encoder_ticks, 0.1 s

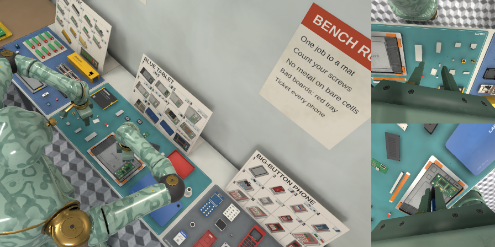R joints 94 22 -102 106 109 -93 -28, 429 -58 70, 0 0 -100, -63 -78 0, 11. L joints 84 52 -89 122 110 -104 93, 406 210 85, 0 0 -100, 18 98 0, 43. Torso joints 296. Base. Camera 57 -499 1282, 48 27 -84, 68 -72 15
3121,2304,885,3252,3294,989,1726,11,3005,2643,1039,3438,3295,864,3100,43,296,0,0,2048

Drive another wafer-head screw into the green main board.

3148,2295,848,3246,3297,1030,2045,0,3006,2643,1040,3438,3296,864,3100,43,296,0,0,2048
